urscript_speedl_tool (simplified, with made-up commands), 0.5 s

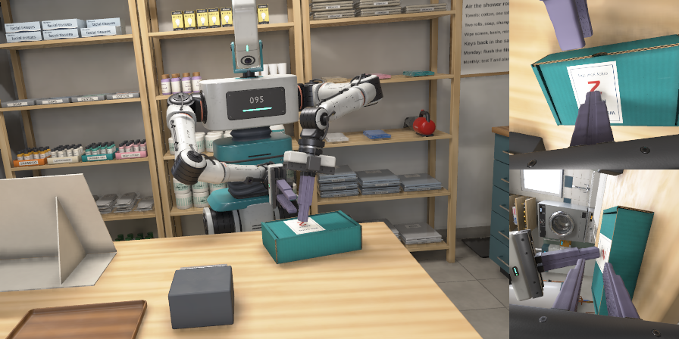R 75 404 1250, 22 10 -97, -2 99 10, 29. L 97 412 1153, -19 95 -25, 96 23 18, 0. Base. Camera 497, -2 23 97, 100 7 0

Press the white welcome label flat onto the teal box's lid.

right: speedl(in_tool([0.000, 0.000, 0.000, 0.00, 0.00, 0.00]), a=5)
right: rq_move(196)
left: speedl(in_tool([0.066, 0.000, 0.005, 0.00, 0.00, 0.00]), a=5)
left: rq_move(247)
set_base([0.000, 0.000, 0.000])
